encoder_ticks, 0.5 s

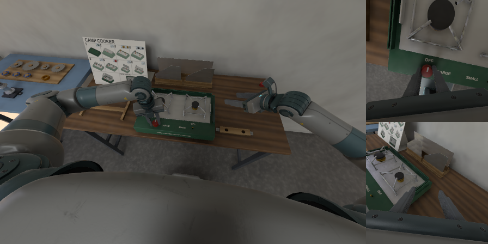R joints 36 59 -49 132 -134 54 26, 575 -189 197, 59 49 -64, 64 -77 0, 71. L joints 54 47 -72 129 -115 97 98, 437 208 90, -1 0 -100, 36 -93 0, 32. Torso joints 784. Base. Head 8 60. Camera 121 8 692, 49 7 -87, 14 -99 0
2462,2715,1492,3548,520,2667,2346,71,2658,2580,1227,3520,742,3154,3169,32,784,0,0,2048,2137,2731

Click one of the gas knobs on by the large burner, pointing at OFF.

2464,2712,1491,3544,522,2668,2344,71,2642,2578,1218,3503,720,3139,3156,22,784,0,0,2048,2137,2731
